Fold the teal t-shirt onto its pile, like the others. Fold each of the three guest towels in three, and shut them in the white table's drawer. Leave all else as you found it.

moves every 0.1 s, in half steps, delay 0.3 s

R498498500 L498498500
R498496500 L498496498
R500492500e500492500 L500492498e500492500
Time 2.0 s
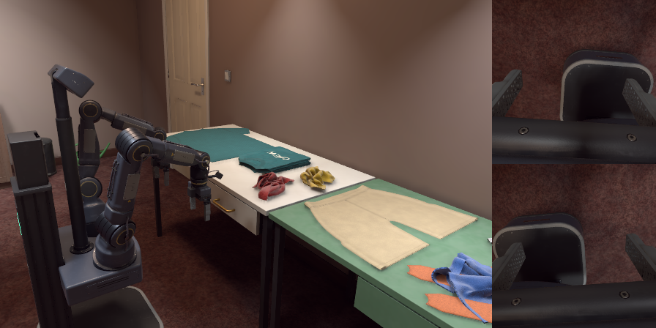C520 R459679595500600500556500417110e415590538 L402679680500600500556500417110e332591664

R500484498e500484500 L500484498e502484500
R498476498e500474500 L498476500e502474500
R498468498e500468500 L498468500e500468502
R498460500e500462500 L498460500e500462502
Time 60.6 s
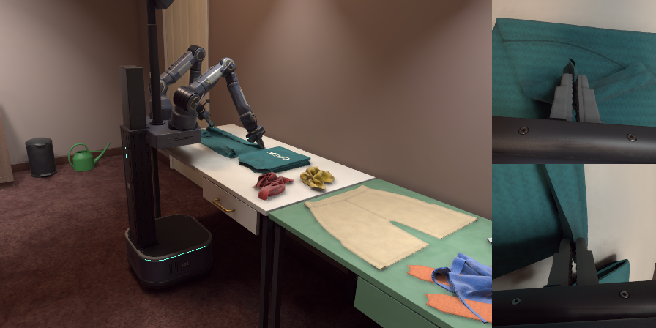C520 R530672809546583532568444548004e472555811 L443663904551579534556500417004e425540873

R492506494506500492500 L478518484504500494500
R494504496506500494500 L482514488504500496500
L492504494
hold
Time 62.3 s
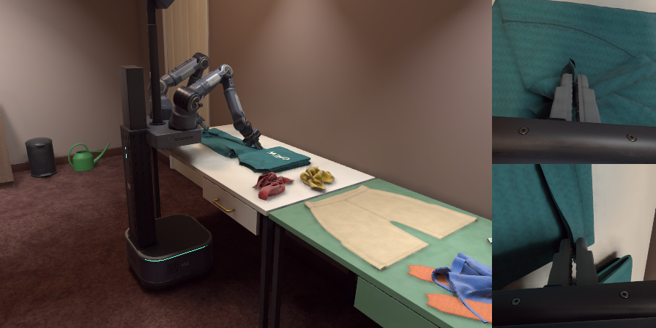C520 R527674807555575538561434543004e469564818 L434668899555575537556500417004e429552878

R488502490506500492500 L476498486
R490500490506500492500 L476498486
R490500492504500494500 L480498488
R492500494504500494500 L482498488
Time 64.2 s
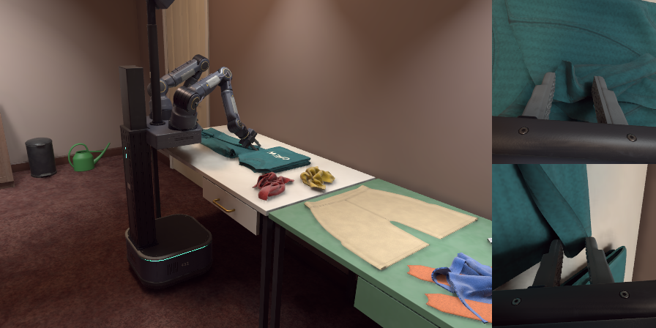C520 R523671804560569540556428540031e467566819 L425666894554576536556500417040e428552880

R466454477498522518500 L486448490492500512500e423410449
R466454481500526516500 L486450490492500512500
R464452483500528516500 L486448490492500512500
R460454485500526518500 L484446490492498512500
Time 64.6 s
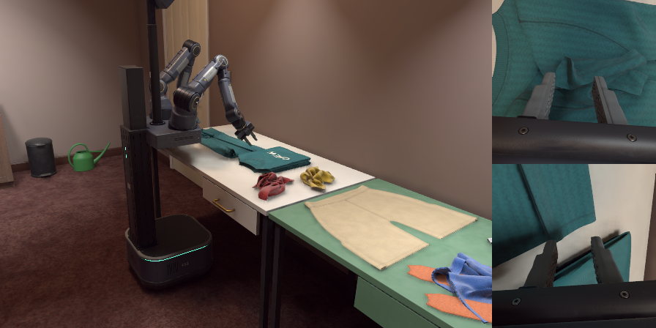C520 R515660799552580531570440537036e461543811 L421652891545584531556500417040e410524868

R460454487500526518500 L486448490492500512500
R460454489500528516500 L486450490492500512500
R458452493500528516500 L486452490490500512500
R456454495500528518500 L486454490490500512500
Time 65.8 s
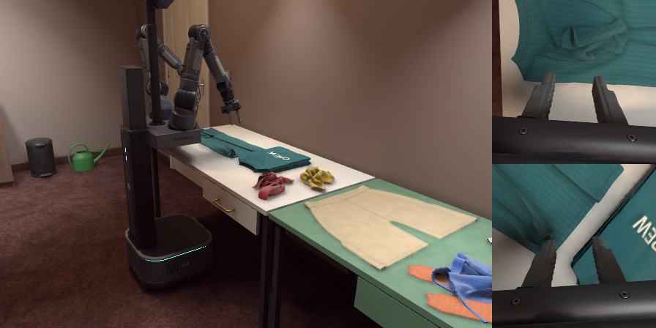C520 R489631795529596507595472485039e441508766 L413622887521597515556500417040e347511859

R462464517500524516500 L494478496492500510500
R464468517500524516500 L494482496494500510500
R466470519500522514500 L492486496494500510500
R468470521500520514500 L494490496494500510500
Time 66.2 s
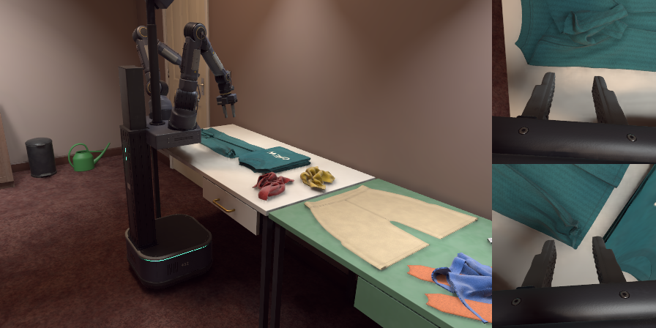C520 R480623798518598502593484466039e437506757 L411616885513599508556500417040e343513859

R470474523500518512500 L496492496494500508500
R474476522500518512500 L496494496494500508500
R476478518500516510500 L496496498494500506500
R486488510500510506500
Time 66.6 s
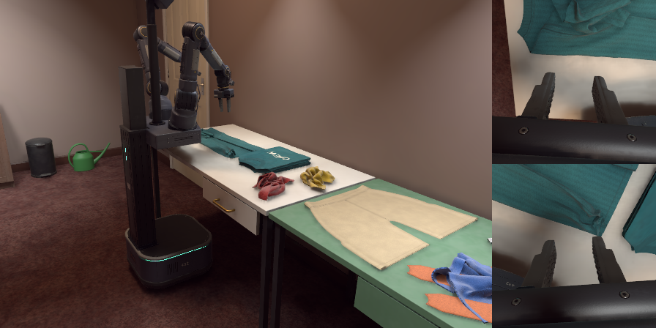C520 R472615803506600500586495449039e436506753 L410612885504600503556500417040e346512859

R494496502 L498498498500500502500
hold
hold
hold
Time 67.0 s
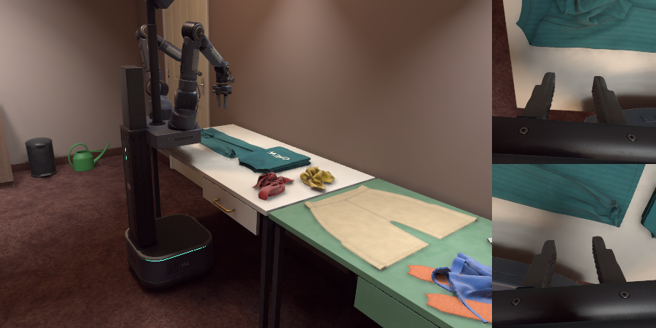C520 R468612807500600500581500441039e435506754 L409612885501600500556500417040e348511858

hold
B500501504
B500502516
B500504533
B499507549
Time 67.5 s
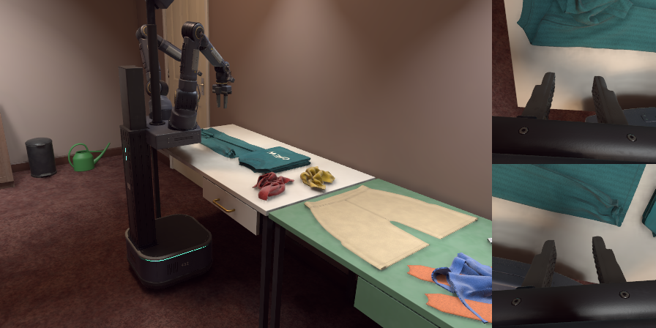C520 R468612807500600500581500441039e435506754 L409612885500600500556500417040e348511858

B499509559
B499509564
B499509565
B499509560
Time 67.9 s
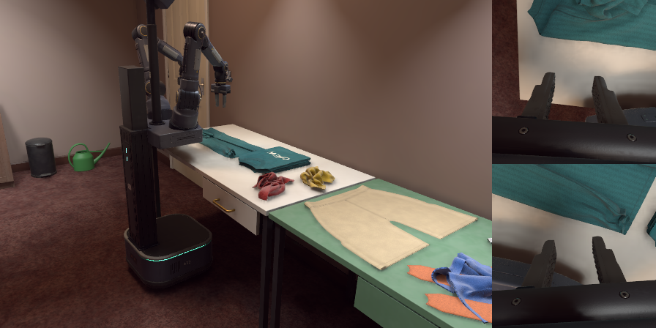C520 R464612818500600500587500451039e437506764 L396612889500600500565500424040e337511855

B500507551
B500505536
B500502519
hold
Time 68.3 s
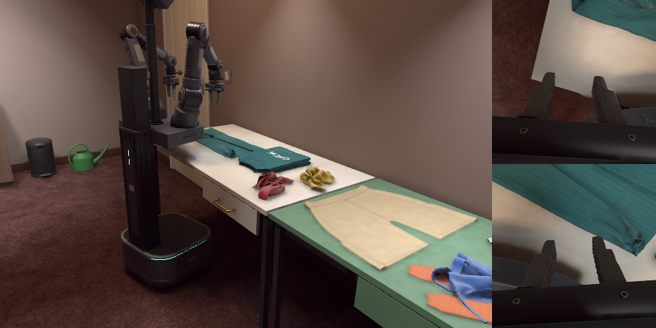C520 R454612834500600500594500466039e437506774 L376612892500600500577500436040e325511850

hold
hold
hold
R498500502 L500500498
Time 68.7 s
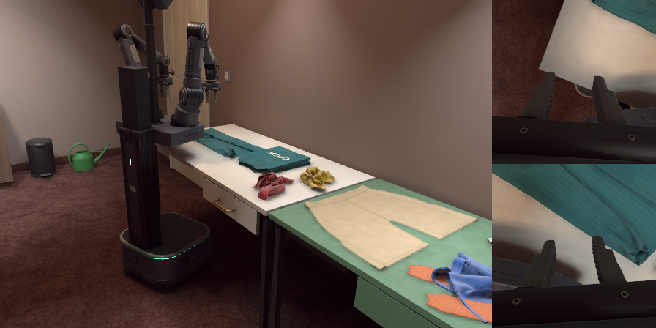C520 R450612840500600500596500473039e437506779 L367612892500600500581500442040e320511846

R496510518502504500500 L504510500500502500500
R493522536502508498500 L510522502500504500500
R491530548502512498500 L514530506500506500500
R491532556502512498503 L514532506500506500500
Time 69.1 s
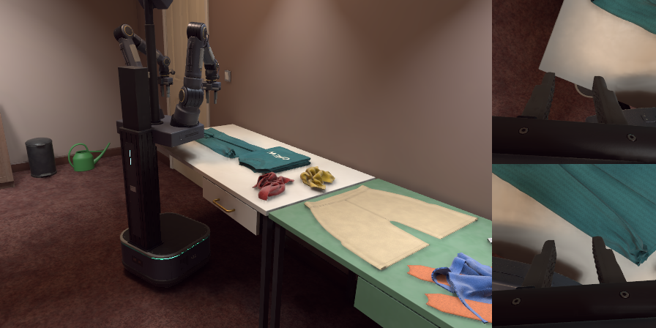C520 R450612841500600500596500473039e436506781 L368612892500600500581500442040e322510847

R489534558504512498500 L514534504500506500500
R487536560504514498500 L516534504500506500500
R489536562504514498500 L516536504502508500500
R489538566504514498500 L518538506502508498500
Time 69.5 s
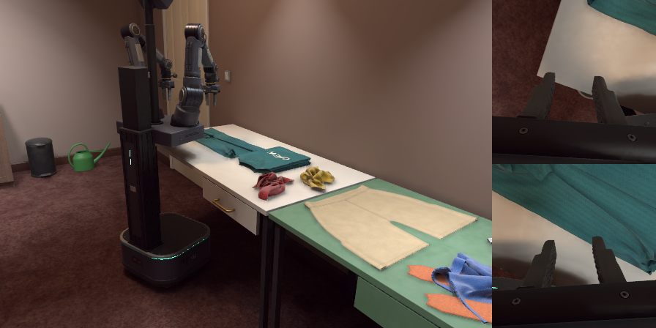C520 R448618851501600501594499466039e432508793 L370618894500600500579500439040e331508849

R487540568504516498500 L518540506500508498500
R485540572504516498500 L518542506500508500500
R485542574506516498500 L518542506500508500500
R487542574506516498500 L520542506500508500503
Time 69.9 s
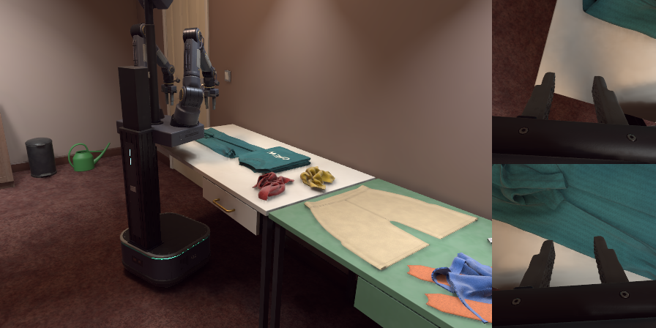C520 R445628867504600503589498454042e425516813 L375628895500600500575500434040e347509855

R487542574504516498500 L520542506500508500500
R485542574504516498500 L522542506500508498500
R485544574506516498500 L520542506502508498500
R487544574506516498500 L520542506502508500500
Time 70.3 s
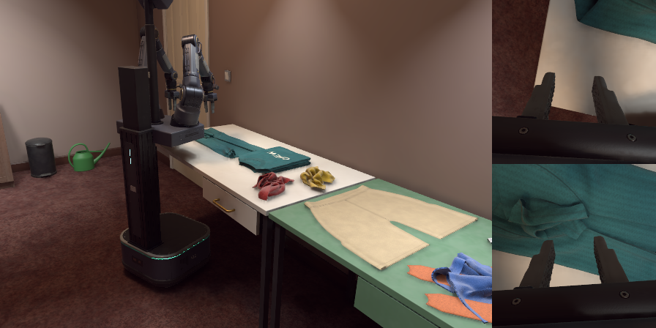C520 R443637884506600505582498443042e420527828 L379637897500600500571500429040e359513863

R489540570504514498500 L520540506500508500500
R487540572504516498500 L520542506500508500500
R489540568506516498500e481574542 L518540506500508500500
R487540568506514498500e485578540 L518538506500508500500
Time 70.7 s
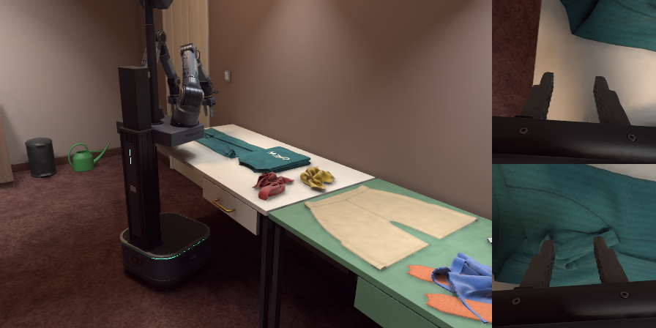C520 R440647901508599507575498434042e416541840 L383647899500600500566500425043e367518871

R489536564504514498500 L518536506500506498500
R491534562504514498500 L518534504500506500500
R491534558504512498500 L516532504502506500500
R491530554504512498500 L514530504502506500500
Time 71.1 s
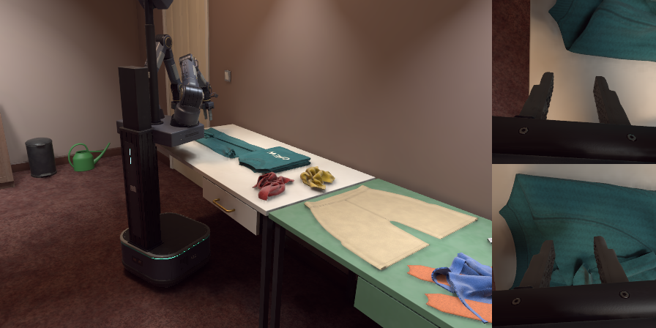C520 R437655915511599508568499426042e414553847 L387655900500600500562500422043e372523876

R491528550504510498500 L514528504500506500500
R493524544504508498500 L512526502500506500500
R496514524502506500500 L508514502
R498502506
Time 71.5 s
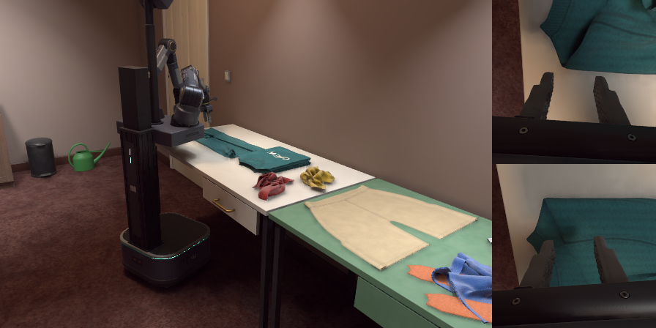C520 R435664930514599509559499419042e416575854 L391664902500600500558500418043e378531882

R498496498502500500500 L500498496
R500498496
hold
hold
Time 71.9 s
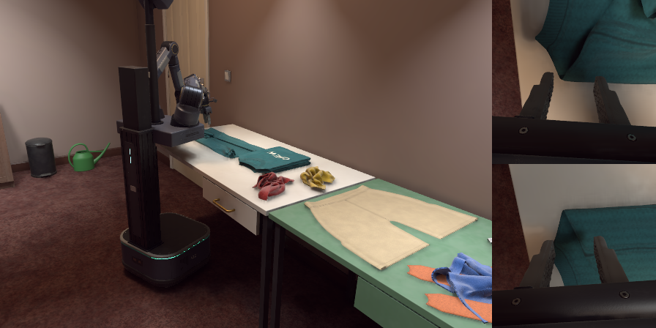C520 R434667935514599509556500417042e418582855 L392667903500600500556500417043e380533884

hold
hold
R502496496
hold
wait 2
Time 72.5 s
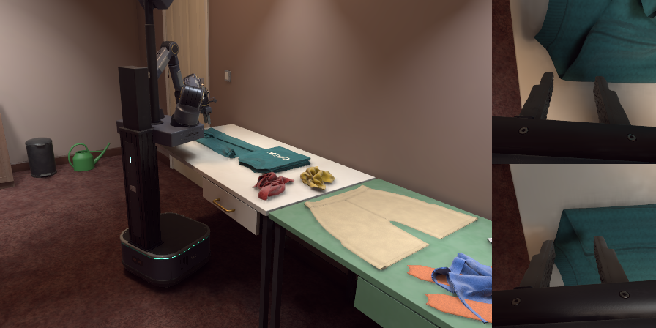C520 R434667934514598510556500417042e418582855 L392667903500600500556500417043e380533884

R506510496498500500500 L502508498500500498500
R512520496496500500500 L504520498498500498500
R516526496496500500500 L506526500496500498500
R516526496496500500500 L506526500
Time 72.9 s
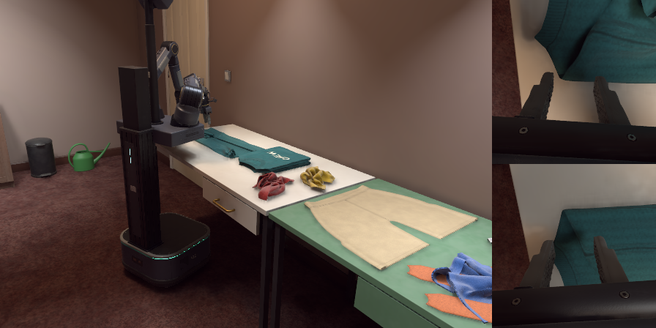C520 R435667934514599509556499417042e418583855 L392667902501600500556500417043e379534884

R514526496496500502500 L504526498498500498500
R512522496496500502500 L506522498498500498500
R508512496 L504512498
hold
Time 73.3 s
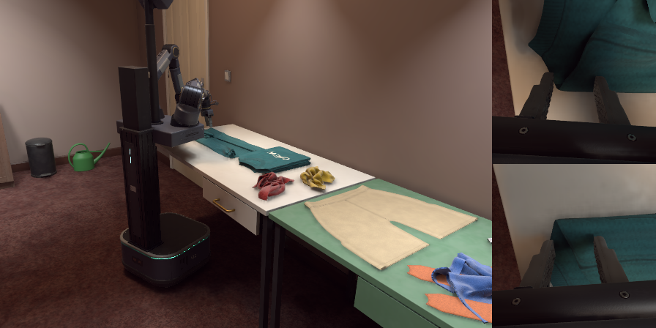C520 R438673934514599506556497417042e422589856 L393673903501600498556497417043e380538888

hold
hold
R500498496
hold
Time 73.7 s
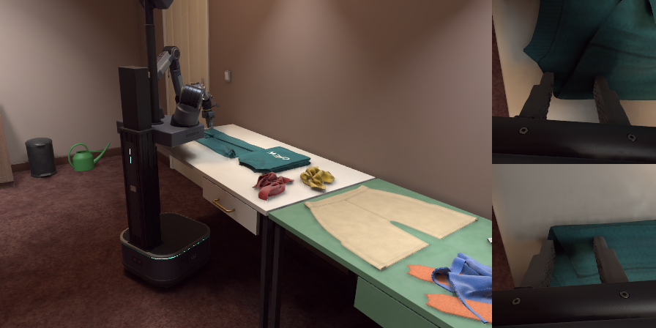C520 R439675934514599504556496417042e425595856 L394675903502600497556496417043e380541890

L500500498
R502504496 L500504498
R502510496 L500508498
R504512496 L500510498
R502510496 L500510498
R502508496 L500508498
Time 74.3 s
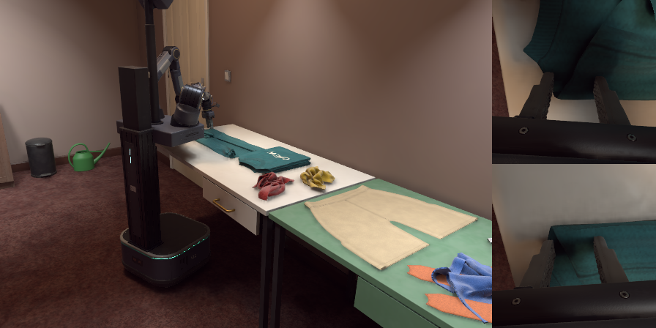C520 R439676934514599505556496417042e426597856 L394676903502600497556496417043e381542891

R502506496 L500504498
hold
L500502498500500500500
R502506496
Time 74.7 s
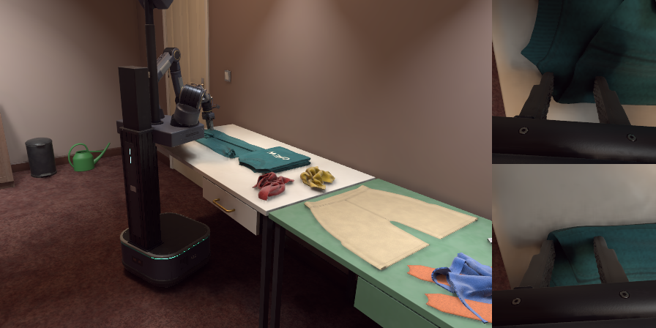C520 R439678934514599505556496417042e428600855 L394678903502600497556496417043e381543892

hold
hold
R502506494500500500494 L500502498500500500492
R504504492 L502502496
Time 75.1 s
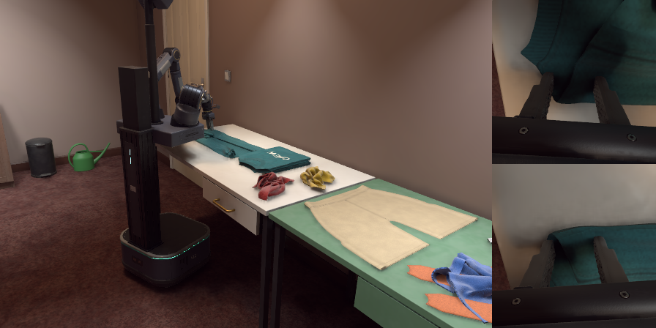C520 R439678934514599505556496417042e428602855 L394678903502600496556496417043e381543892

R504504490500500500490 L504502494500500500490
R504506490500500500490 L504502492
R504504492500500500490 L504502492502500500490
R504504490 L504502492502500500490
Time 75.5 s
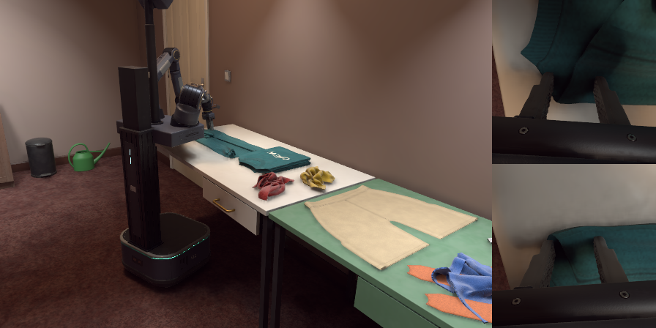C520 R440678934514599504556496417039e427600856 L394678903503600496556495417043e380543892

R504504490502500500490 L504502492500500502490
R504504490500500500490 L504504492
R504506492500500500494 L502504492500500500492
R504506490 L504502492
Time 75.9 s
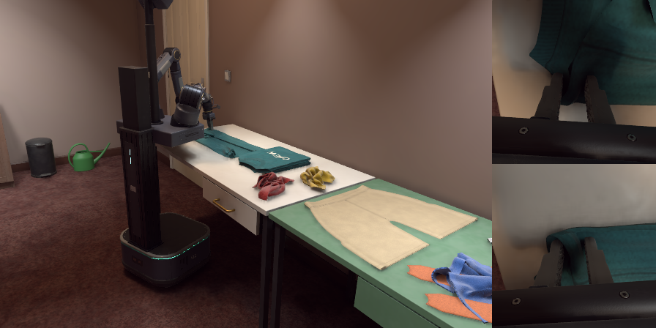C520 R441678933514599504556496418017e425594856 L395678901503600496556495417018e382543891

R504504490 L504504492500500500495
R504506490 L504504490500500500495
R506506490 L502502490
hold
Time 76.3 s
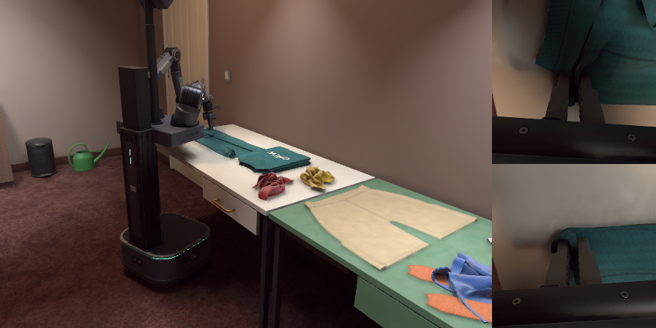C520 R441678932514599505556496418008e424592856 L396678901503600496556495417007e382543891

hold
R502504492
hold
hold
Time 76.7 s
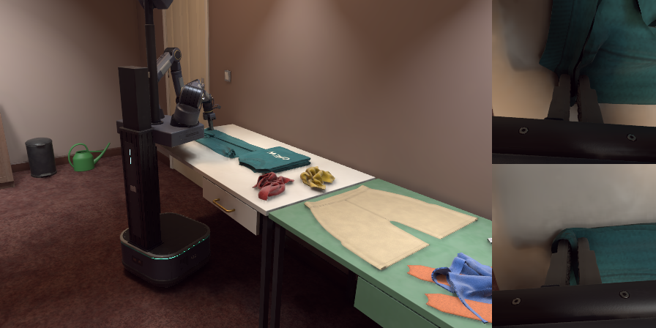C520 R442678931514599505556496418008e424590856 L396678900503600497556495417007e383543891

L502504494
hold
hold
hold
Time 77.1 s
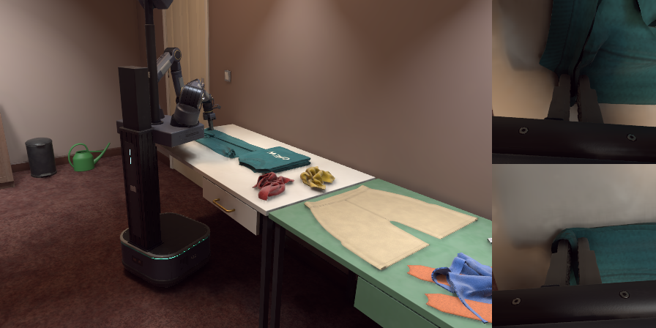C520 R442678931514599505556496418008e423590856 L396678900503600497556495417007e383543891

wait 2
R502502494 L500500494500500502500
R502490494500500502500 L500490494
R502476492 L502476492502500504500
R504466490502500502495 L504464490504500504500
R506460486504500504500 L508460486504500504500
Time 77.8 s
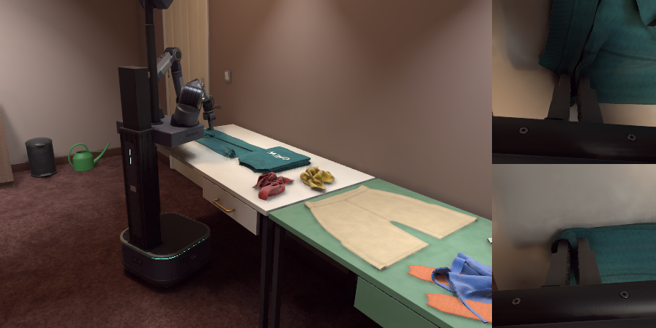C520 R442678931514599505556496418008e423590856 L396678900502600497556496417007e383543890

R510458484506502504500 L510460484506500504500
R512456482506500504500 L512458482506500504500
R516456478506500506500 L512458478506500506500
R516456478508500506500 L516458478508500506500
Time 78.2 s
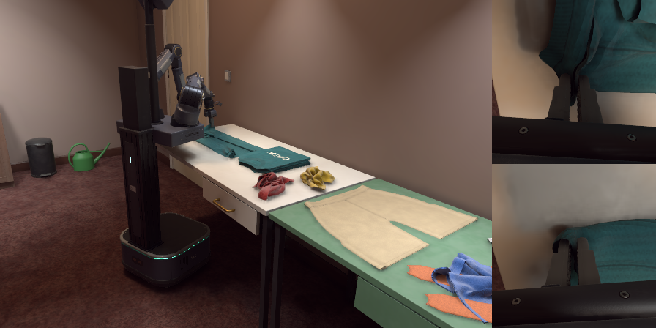C520 R443671929512599507556499417005e422580855 L397670898500600499556499417007e385537884

R518458474510500506500 L520458474510500508500
R519460472510500506500 L520460474510500508500
R521462472510500506500 L521462472510500506500
R521466472510500508500 L521466470510500506500
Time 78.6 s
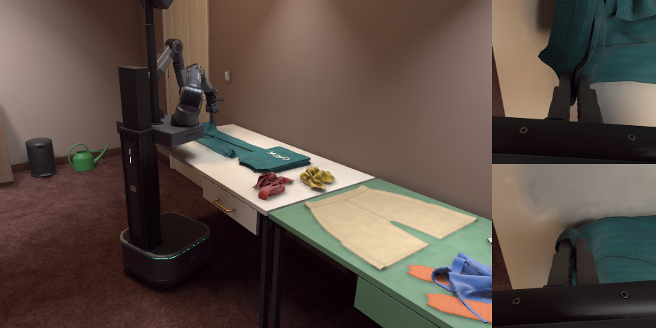C520 R446660924507599514556507418005e423562851 L401660893495600506556508418007e390527867

R521468470510502508500 L521470470512500508500
R521472468512502508500 L521474470512500510500
R521476468512500508500 L521476468512500510500
R523476468512500508500 L523478468512500508500
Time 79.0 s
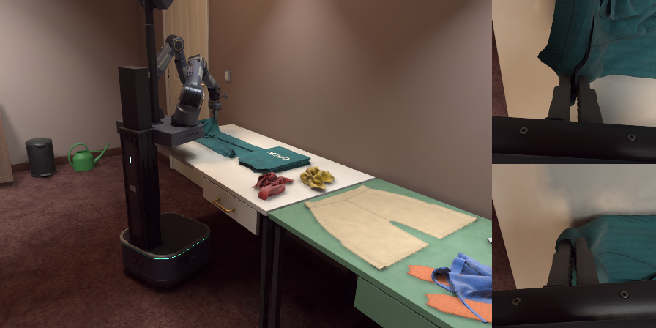C520 R451654919503598520556516418005e427552847 L405653887491599513556516418007e394524855

R521478468510500508500 L521480468510500508500
R521484470510500508500 L519484470510500508500
R519486472510500508500 L519488472510500508500
R516488476508500506500 L518490476508500506500
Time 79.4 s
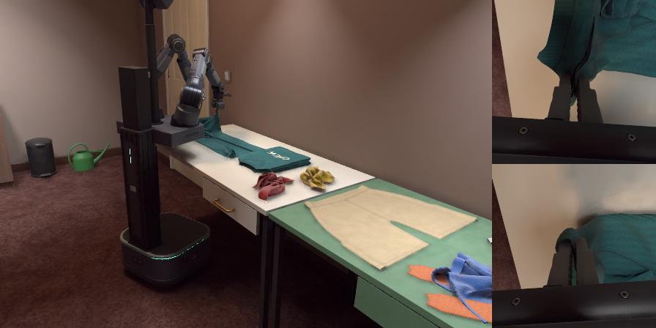C520 R456648911497595530554527420005e437539839 L410648880484596523554528421007e399523834

R510492486 L510492486
hold
hold
hold
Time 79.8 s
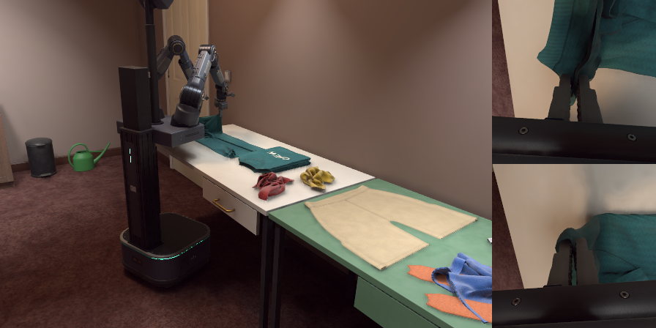C520 R460646906493593535553534422005e445535834 L414646875480594528553535422007e401525824

L498500498
hold
R498500498 L498500498
R496500500 L496502498
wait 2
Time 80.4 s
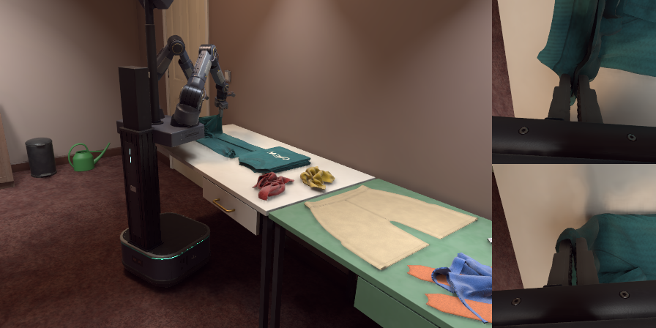C520 R460646906493593535553534422005e445535834 L414646875480594528553534422007e401525824

hold
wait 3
B498495500
B495486500
B491475500
